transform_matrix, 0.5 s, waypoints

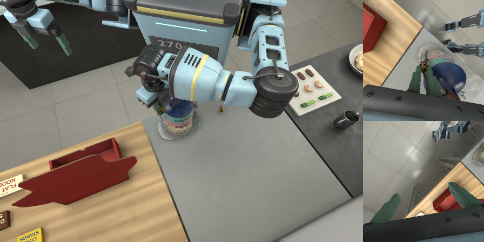R 309 -379 340, 0 0 -100, 0 100 0, 110. L 352 -28 192, 0 0 -100, -89 46 0, 12. Base. Camera 719 149 817, -46 -12 -88, -24 97 -1
right matrix: -1.000 -0.002 0.004 0.309 -0.002 1.000 0.005 -0.379 -0.004 0.005 -1.000 0.340; gripper: 0.110
left matrix: -0.460 -0.888 -0.001 0.352 -0.888 0.460 -0.001 -0.028 0.002 0.001 -1.000 0.192; gripper: 0.012
base: 0.000 0.000 0.000

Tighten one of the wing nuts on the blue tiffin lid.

right matrix: -1.000 0.001 0.000 0.310 0.001 1.000 0.000 -0.380 0.000 0.000 -1.000 0.339
left matrix: -0.560 -0.829 -0.001 0.352 -0.829 0.560 0.000 -0.028 0.001 0.001 -1.000 0.192; gripper: 0.001
